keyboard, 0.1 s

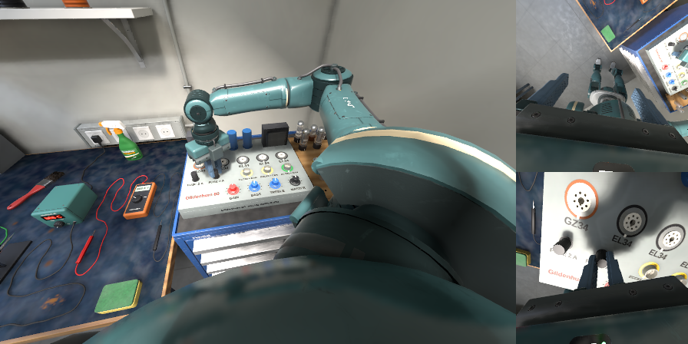R -136 379 390, 0 100 0, 72 0 69, 17. L -343 -29 25, 0 100 0, 65 0 76, 110. Base. Head -49 44. Camera 462, 0 70 71, 100 0 0

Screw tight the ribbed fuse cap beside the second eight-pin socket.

R> e12 x3
